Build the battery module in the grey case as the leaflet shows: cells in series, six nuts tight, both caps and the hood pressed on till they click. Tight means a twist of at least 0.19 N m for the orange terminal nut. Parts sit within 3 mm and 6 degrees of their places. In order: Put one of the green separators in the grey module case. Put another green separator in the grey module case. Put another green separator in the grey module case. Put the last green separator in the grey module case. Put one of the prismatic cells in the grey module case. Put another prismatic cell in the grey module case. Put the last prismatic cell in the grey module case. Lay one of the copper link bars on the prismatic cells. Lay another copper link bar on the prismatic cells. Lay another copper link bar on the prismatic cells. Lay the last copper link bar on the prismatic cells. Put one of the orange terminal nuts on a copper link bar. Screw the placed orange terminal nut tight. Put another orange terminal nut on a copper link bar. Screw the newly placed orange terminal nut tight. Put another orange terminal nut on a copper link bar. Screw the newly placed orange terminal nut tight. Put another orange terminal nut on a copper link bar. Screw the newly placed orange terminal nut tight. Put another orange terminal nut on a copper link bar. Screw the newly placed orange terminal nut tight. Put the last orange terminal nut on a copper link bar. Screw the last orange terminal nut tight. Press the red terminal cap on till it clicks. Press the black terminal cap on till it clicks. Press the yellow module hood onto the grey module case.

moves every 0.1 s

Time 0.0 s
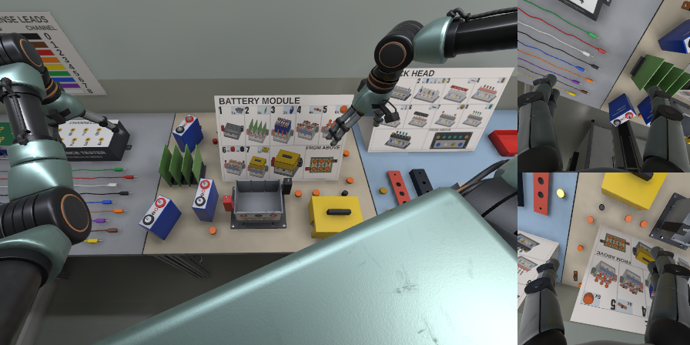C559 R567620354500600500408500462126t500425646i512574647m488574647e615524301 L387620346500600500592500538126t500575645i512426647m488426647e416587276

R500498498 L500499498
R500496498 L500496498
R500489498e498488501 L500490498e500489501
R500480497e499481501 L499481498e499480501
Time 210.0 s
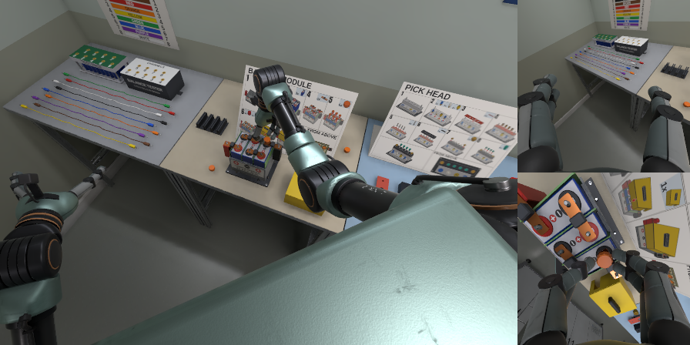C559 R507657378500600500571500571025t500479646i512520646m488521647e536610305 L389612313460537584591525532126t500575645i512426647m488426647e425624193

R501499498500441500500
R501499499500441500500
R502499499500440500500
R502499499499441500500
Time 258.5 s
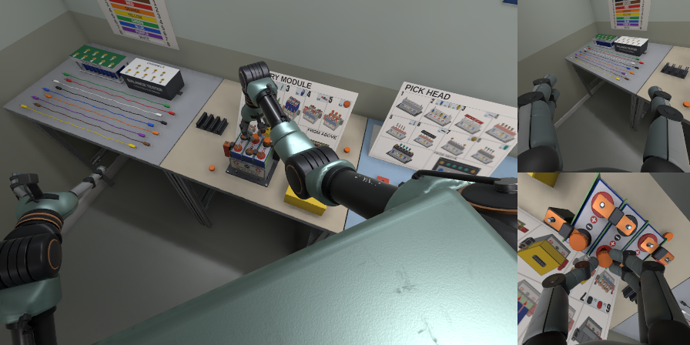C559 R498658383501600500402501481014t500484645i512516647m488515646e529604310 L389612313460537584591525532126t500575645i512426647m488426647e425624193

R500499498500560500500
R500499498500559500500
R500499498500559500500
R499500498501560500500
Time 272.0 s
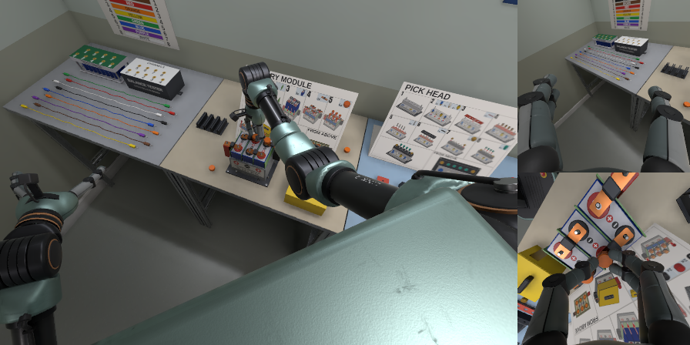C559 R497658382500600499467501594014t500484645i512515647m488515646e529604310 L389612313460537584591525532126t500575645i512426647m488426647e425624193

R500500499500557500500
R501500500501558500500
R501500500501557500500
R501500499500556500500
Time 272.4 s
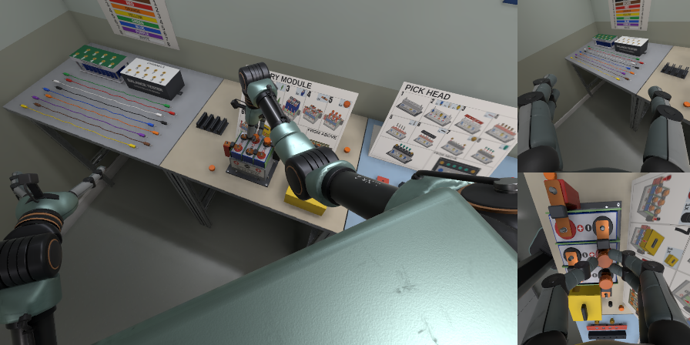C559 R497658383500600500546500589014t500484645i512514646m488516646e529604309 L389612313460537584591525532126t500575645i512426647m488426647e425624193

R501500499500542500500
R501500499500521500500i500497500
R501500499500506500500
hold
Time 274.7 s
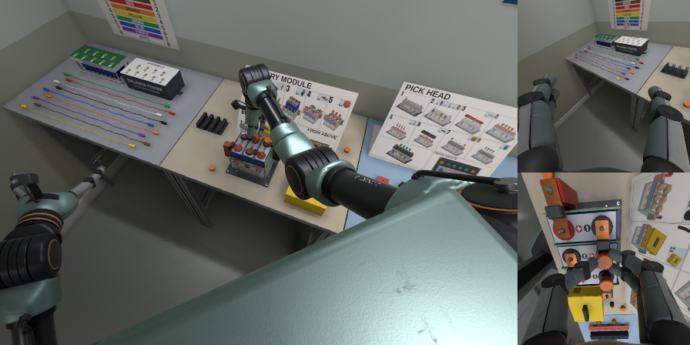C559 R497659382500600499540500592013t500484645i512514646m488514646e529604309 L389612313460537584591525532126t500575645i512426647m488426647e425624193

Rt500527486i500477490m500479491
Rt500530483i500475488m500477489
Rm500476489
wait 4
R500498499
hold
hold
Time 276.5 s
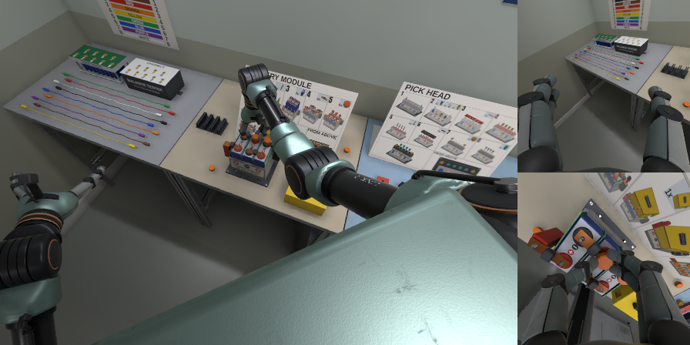C559 R497659382500600500592500540012t500484644i512513646m488514646e529604309 L389612313460537584591525532126t500575645i512426647m488426647e425624193

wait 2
Rt500527485i500479490m500477489
Rt500513495i500490496m500489496
Rt500499500i500501500m500501500
Rt500498500i500502500m500501500
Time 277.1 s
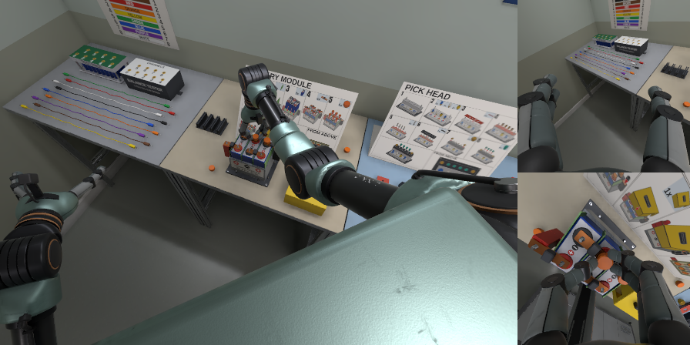C559 R497659383500600500592500539016t500483645i512514646m488516647e529604310 L389612313460537584591525532126t500575645i512426647m488426647e425624193

Rt500497500i500503500m500502500
Rt500497500i500503500m500502500
hold
Rt500500499i500502500m500501499
Rt500501500i500501500
hold
R501499499500499500500
R502499499500485500500
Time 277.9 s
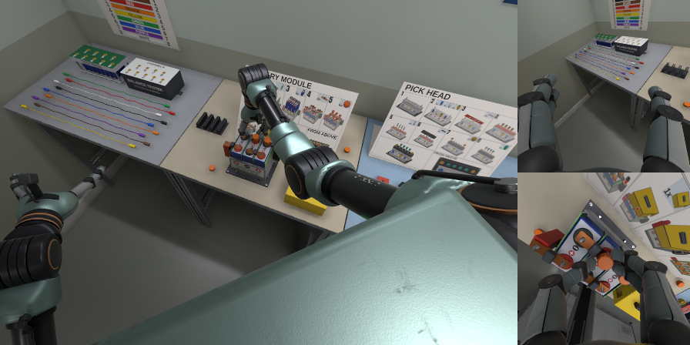C559 R497659383500600500592500539021t500481645i512518647m488519646e529604309 L389612313460537584591525532126t500575645i512426647m488426647e425624193

R502499499500464500500
R501499498500451500500i500502500m500501500
R501499498500447500500t500500501i500498500m500499500
R501499498500461500500t500503501i500495500m500496500
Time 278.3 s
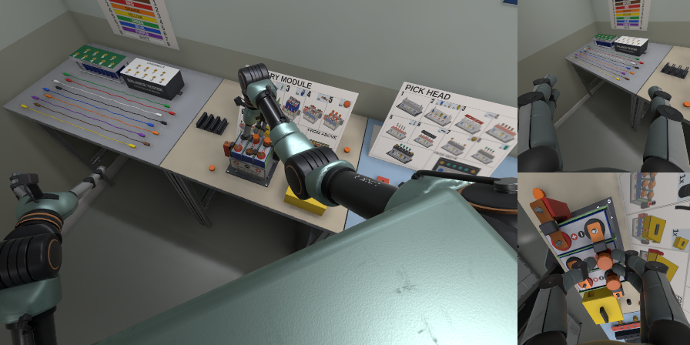C559 R497659382500600500554500584022t500481645i512518647m488520646e529604309 L389612313460537584591525532126t500575645i512426647m488426647e425624193

R501499499500482500500t500504500i500495500
R501499499t500505500i500495500m500496500
Rt500503499i500498499m500499500
Rt500516493i500489495m500489496
Rt500527485i500480490m500480491
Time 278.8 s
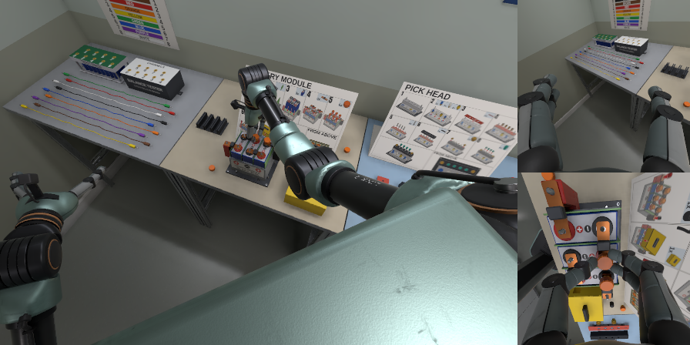C559 R497659382500600500539500592015t500484645i512514646m488516646e529604309 L389612313460537584591525532126t500575645i512426647m488426647e425624193

Rt500532481i500476488m500475488
hold
Rt500530483
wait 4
R501498500500519500500
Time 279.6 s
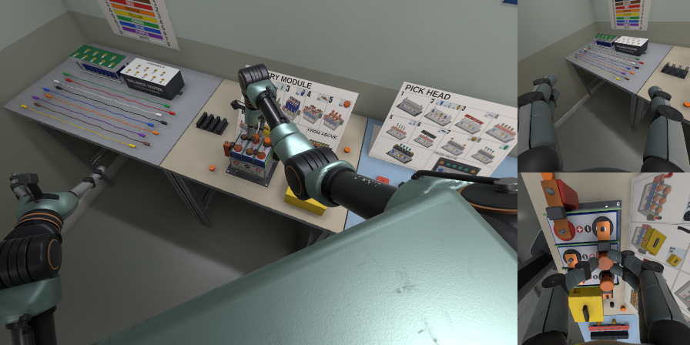C559 R497659382500600500541500591013t500485644i512513645m488516646e529604309 L389612313460537584591525532126t500575645i512426647m488426647e425624193

R501498500500538500500
R501499500500545500500
R502499499500541500500i500480490m500475488
R503499497500532500500i500488494m500472486
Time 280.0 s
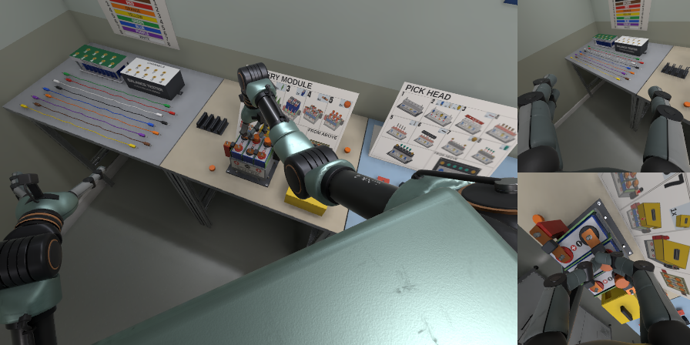C559 R497659383500600500585500552001t500490642i512496638m488520647e529603310 L389612313460537584591525532126t500575645i512426647m488426647e425624193

R504501498500522500500t500524486i500496498m500469485
R503503499499512500500t500520488m500475489
Rt500521488i500494498m500476490
R502504499500501500500t500522487
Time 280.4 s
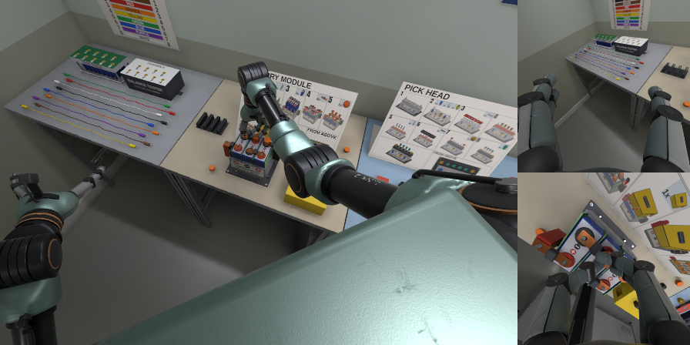C559 R497658383500600500592500539000t500493642i512497639m488516646e528603311 L388612314460537584591525532126t500575645i512426647m488426647e425624194

Rm500475489
Ri500494497
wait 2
R502502499t500514493i500501501m500482493
R502499499t500498500i500514505m500495498
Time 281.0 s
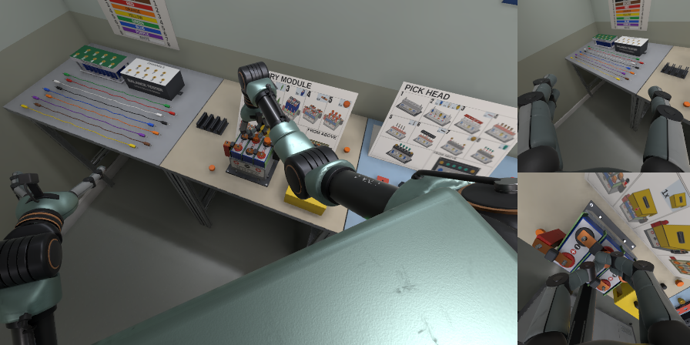C559 R497658383500600501592500538000t500493642i512497639m488516646e529604310 L388612314460537584591525532126t500575645i512426647m488426647e425624194

Rt500486503i500523507m500505500
R501499499t500484504i500522507m500507501
Rt500485503i500519505m500508501
R501500498t500494501i500517504m500504501
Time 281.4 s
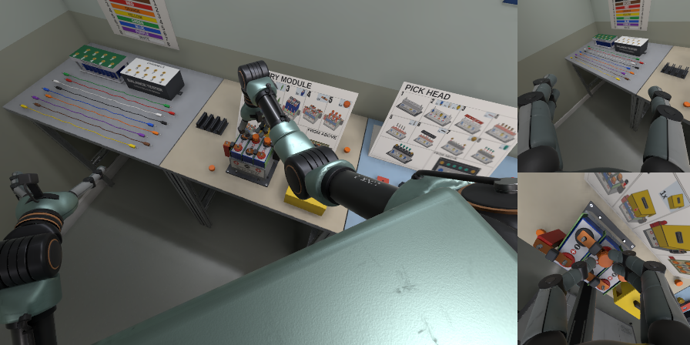C559 R497657383500600500592500538024t500478645i512518646m488521646e529604310 L389612313460537584591525532126t500575645i512426647m488426647e425624193

R501493498t500499500i500506501
R501485499t500499500i500502500m500502500
R503478498500497500500
R508475498500491500500m500501500
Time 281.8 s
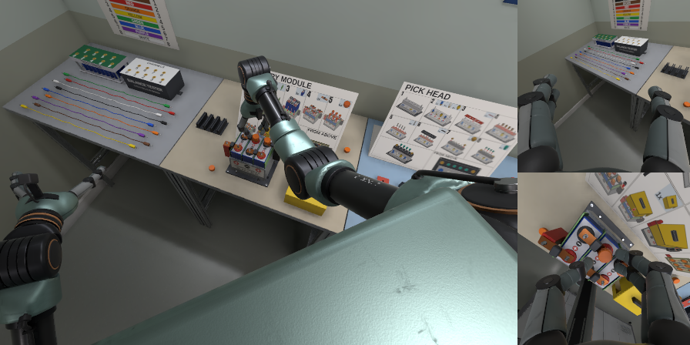C559 R497652382500600500592500540031t500476645i512524647m488523646e529604309 L389612313460537584591525532126t500575645i512426647m488426647e425624193

R522485495499475500500
R537499492499460500500
R546509491500451500500
R546512492500450500500
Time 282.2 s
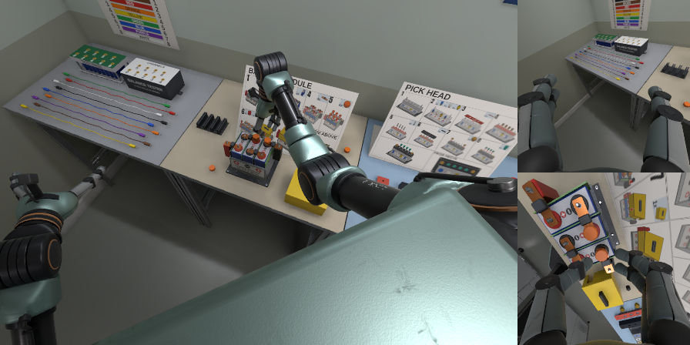C559 R510650380500600500561500579031t500475645i512524647m488523647e538609307 L389612313460537584591525532126t500575645i512426647m488426647e425624193

R545513491500450500500
R545514491499449500500
R545515491500448500500
R544515491500449500500
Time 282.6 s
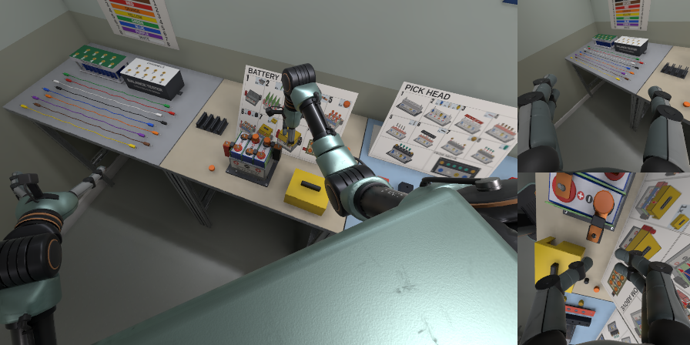C559 R529657377500600500492500600031t500476645i512524647m488523647e554614303 L389612313460537584591525532126t500575645i512426647m488426647e425624193

R544516491500449500500
R544516491500449500500
R544516491500449500500
R545517491500449500500
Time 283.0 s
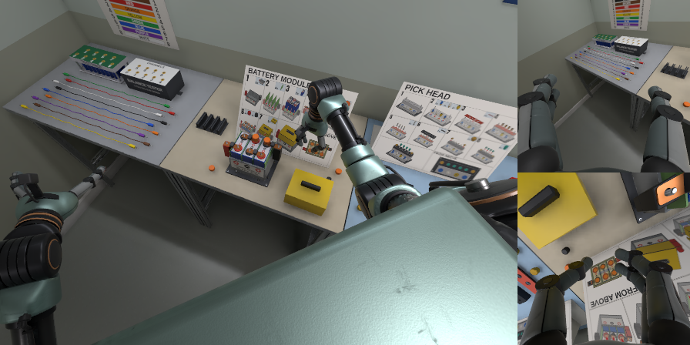C559 R547664373500600500427500568031t500475645i512524647m488523647e571615298 L388612313460537584591525532126t500575645i512426647m488426647e424624193

R543517492500450500500
R544518491500449500500
R544520491500448500500
R543520491500449500500
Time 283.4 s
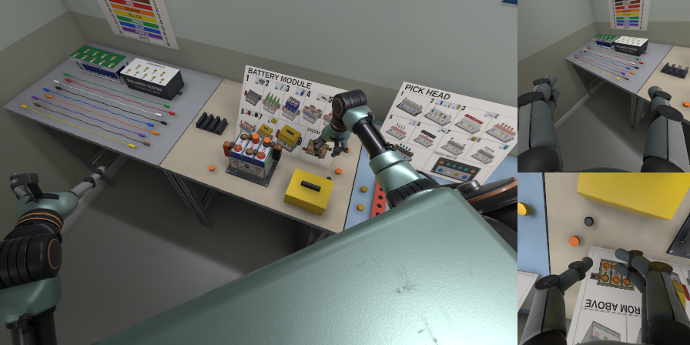C559 R565672370500600500400500503031t500475645i512524647m488523647e585612293 L388612313460537584591525532126t500575645i512426647m488426647e424624193

R539520492500453500500
R532519493500460500500
R522518494500470500500
R514515496501479500500
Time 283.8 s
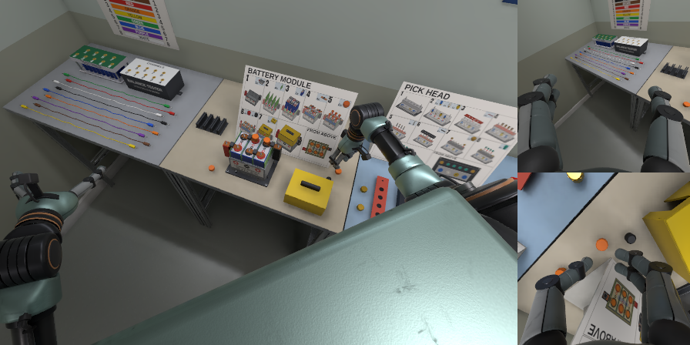C559 R579680368500600500415499447031t500475645i512524647m488523647e592609290 L388612313460537584591525532126t500575645i512426647m488426647e424624193

R506508498501489499500
R502502499
hold
hold
hold
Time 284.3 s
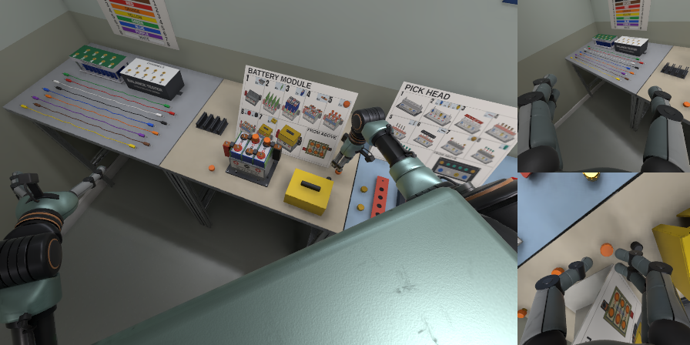C559 R581683367500600500421501439031t500475645i512524647m488523647e592610290 L388612313460537584591525532126t500575645i512426647m488426647e424624193

hold
R499499498
hold
R499499498
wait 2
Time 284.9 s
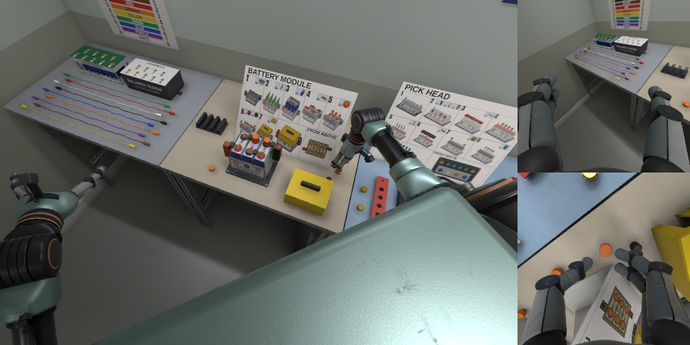C559 R580683367500600500421501439031t500475645i512524647m488523647e592610290 L388612313460537584591525532126t500575645i512426647m488426647e424624193

R499503498
R499508498
R500512498500500501500
R500514498
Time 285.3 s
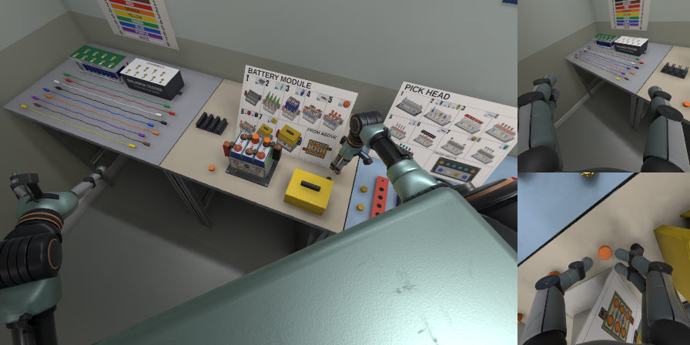C559 R580687367500600500421500439031t500475645i512524647m488523647e591611290 L388612313460537584591525532126t500575645i512426647m488426647e424624193

R500515497
R500513498t500504500i500496500m500496500
R500509499t500505500i500495500m500495500
R500506499t500505500i500495500m500495500
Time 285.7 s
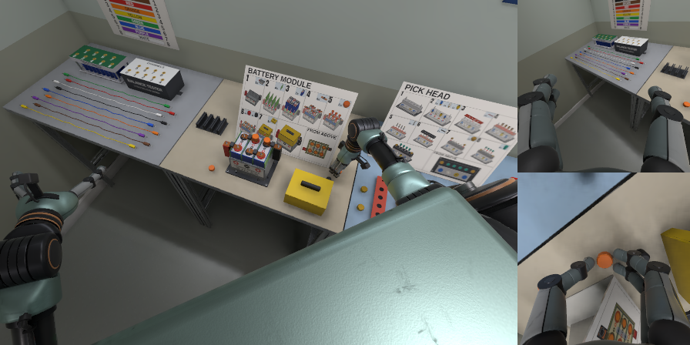C559 R580692367499600500421500439024t500479645i512520647m488520647e588612290 L388612313460537584591525532126t500575645i512426647m488426647e424624193

R500502499t500505500i500495500m500495500
Rt500505500i500495500m500495500
Rt500505500i500495500m500495500
Rt500499500i500495500m500500499
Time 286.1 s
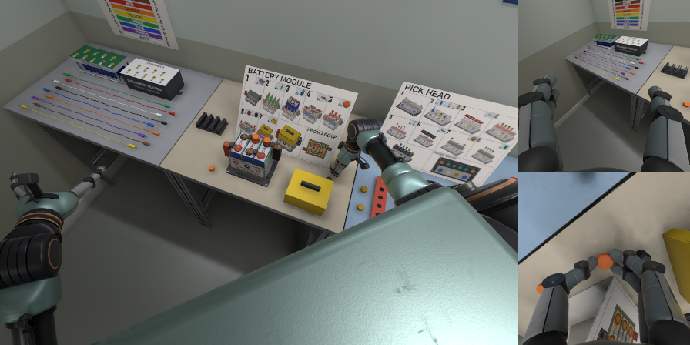C559 R580693366500600500421500439017t500483646i512516647m488517647e588612290 L388612313460537584591525532126t500575645i512426647m488426647e424624193

Rt500503499i500498499m500498499
Rt500508497i500496498m500495498
Rt500512496i500495498m500492498
Rt500509497m500494498
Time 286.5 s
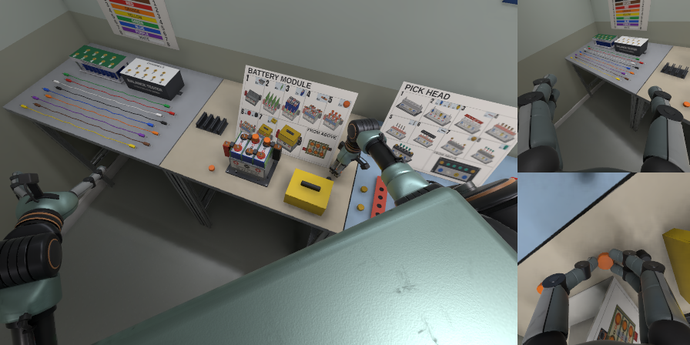C559 R580693366500600500421500439015t500484645i512516647m488517647e588612290 L388612313460537584591525532126t500575645i512426647m488426647e424624193

Ri500494498m500493498
hold
R500498499
R500492499t500508497m500492498
R499484499500499500500i500493498
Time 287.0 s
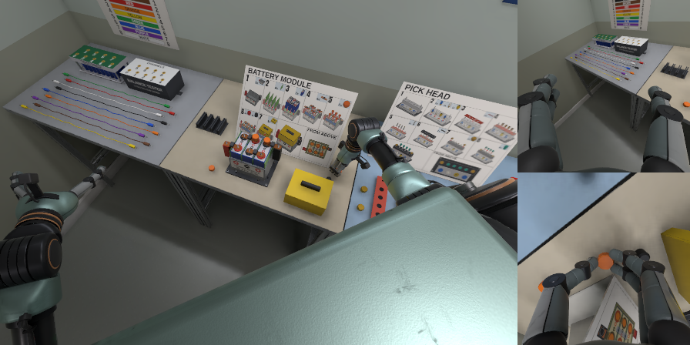C559 R580691366500600500421500439015t500484645i512516647m488517647e588612290 L388612313460537584591525532126t500575645i512426647m488426647e424624193

R496473500500497500500i500493497
R490465501500494500500t500509496m500492497
R475463504500490500500
R461464507500487500500t500510496i500492497m500491497
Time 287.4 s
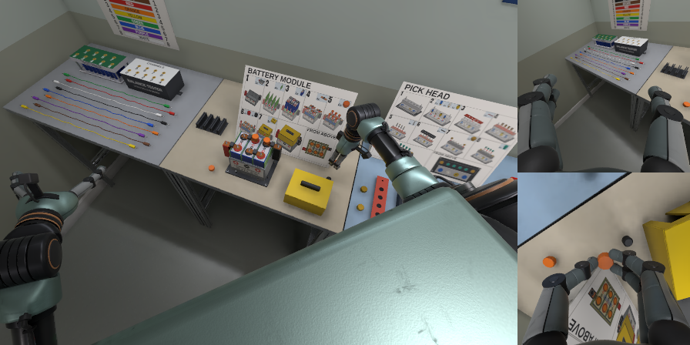C559 R573678368500600500428500430015t500484645i512515646m488516647e591610290 L388612314460537584591525532126t500575645i512426647m488426647e424624194

R449467510500484500500
R446472511499483500500
R443473512499482500500
R445474511500483500500
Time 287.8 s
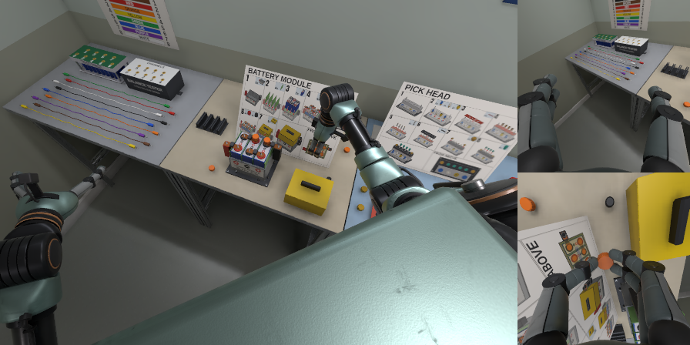C559 R551666373500600500447500415015t500484645i512515646m488516647e576614296 L388612313460537584591525532126t500575645i512426647m488426647e425624193

R446474510500483500500
R445474510500483500500
R444473511500483500500
R444474511500483500500
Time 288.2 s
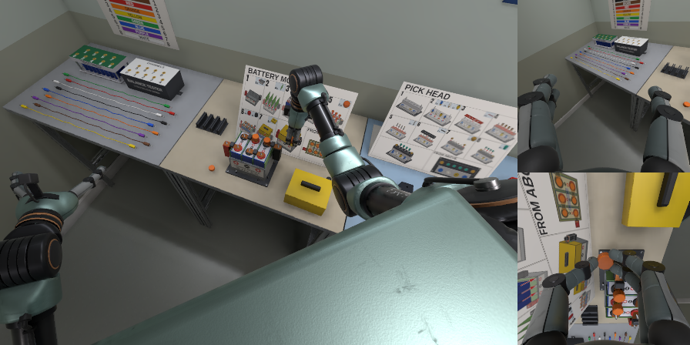C559 R528655378500600500469499405015t500484645i512515646m488516647e556613303 L388612313460537584591525532126t500575645i512426647m488426647e425624193

R444473512501483500500
R445473511501483500500
R445473511500482500500
R445475510500482500500
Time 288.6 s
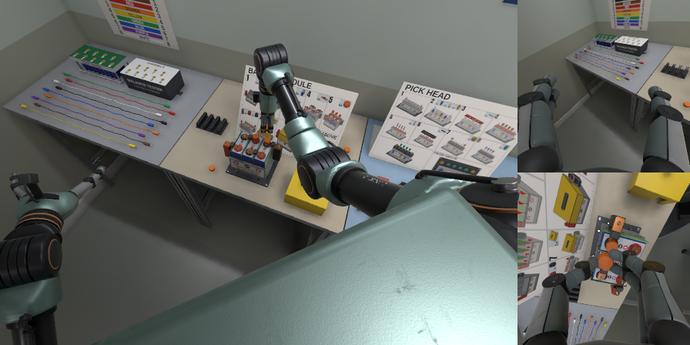C559 R505645383500600499494499400015t500484645i512515646m488516647e536605310 L389612313460537584591525532126t500575645i512426647m488426647e425624193

R446482510500483500500
R448492510501484501500
R467514506501488501500
R485531503501491500500
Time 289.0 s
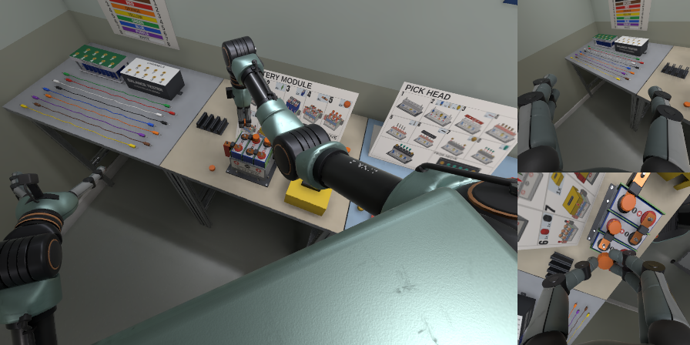C559 R487646387500600500515499401015t500484645i512515646m488516647e523594315 L389612313460537584591525532126t500575645i512426647m488426647e425624193

R498533500500495500500
R502525499500497501500
R503513499
R502504499
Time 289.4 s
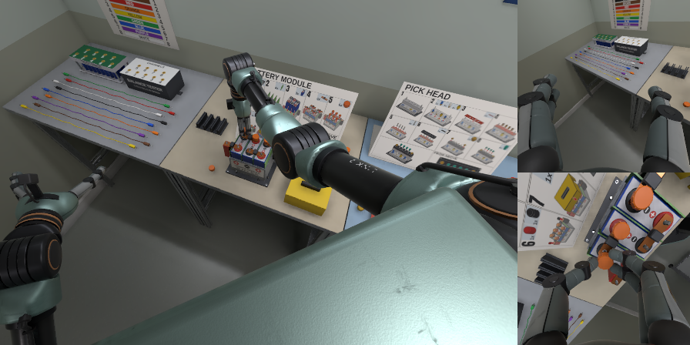C559 R487655387500600499519499402015t500484645i512515646m488516647e522593316 L389612313460537584591525532126t500575645i512426647m488426647e425624193

R501500499501500500500
hold
hold
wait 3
R502498498
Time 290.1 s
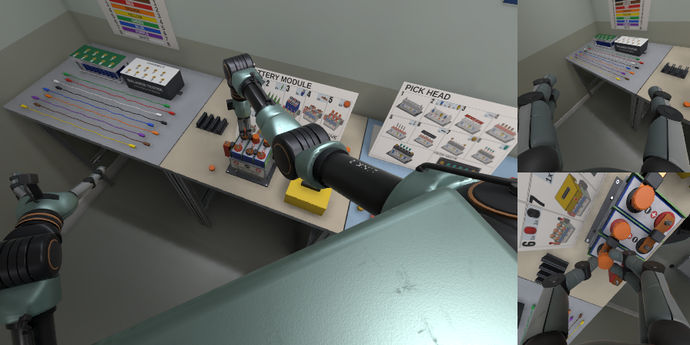C559 R487655387500600500519500402015t500484645i512515646m488516647e522593315 L389612313460537584591525532126t500575645i512426647m488426647e425624193

hold
hold
hold
R502500499
R503501498
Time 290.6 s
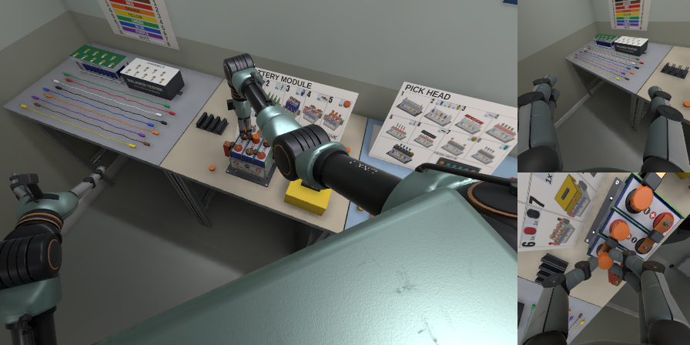C559 R487655387500600500519500402015t500484645i512515646m488516647e522594315 L389612313460537584591525532126t500575645i512426647m488426647e425624193

R503502498
R502502498
R501503498
R501503498
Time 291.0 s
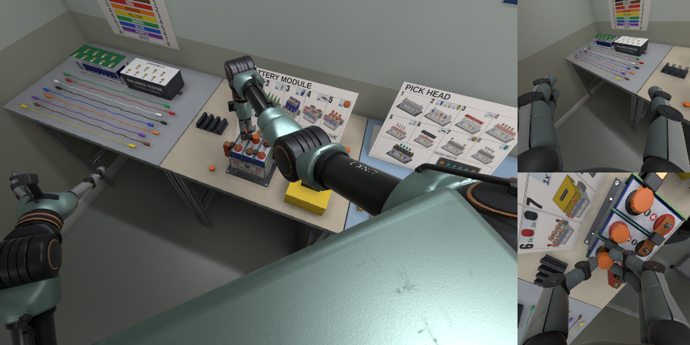C559 R488657387500600500519500402015t500484645i512515646m488516647e522594315 L389612313460537584591525532126t500575645i512426647m488426647e425624193

R500503499
R500504499
hold
hold
